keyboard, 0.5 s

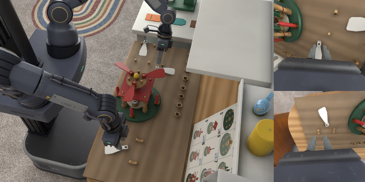R -85 943 457, 13 99 -3, 25 0 97, 26. L 80 1040 944, -17 92 -35, 10 37 92, 22. Base. Camera 1106, -2 81 59, 100 3 0

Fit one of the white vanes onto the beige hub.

R> a1 f5 s1
